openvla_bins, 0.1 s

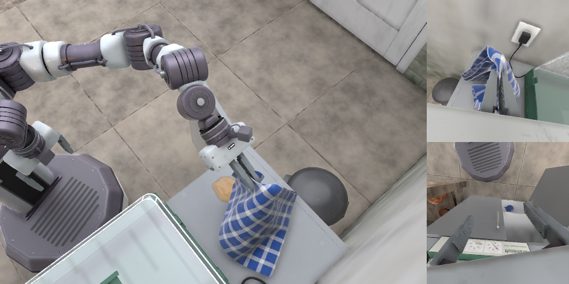R -401 63 910, 1 44 90, 50 -78 38, 104. L 95 99 798, 58 79 18, -73 61 -30, 6. Camera 1757, -1 -44 -90

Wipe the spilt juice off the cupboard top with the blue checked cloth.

128 128 128 128 128 128 255 124 130 145 134 121 129 13
